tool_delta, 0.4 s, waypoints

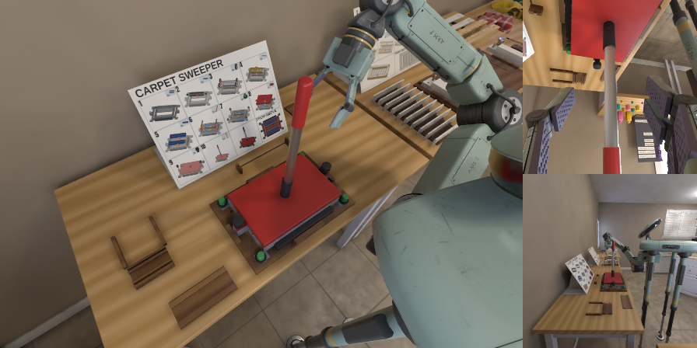R 138 408 452, -41 74 -52, 77 -2 -64, 75. Base. Camera 694, 2 82 57, 100 -2 0

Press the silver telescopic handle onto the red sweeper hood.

R499500497500500500500
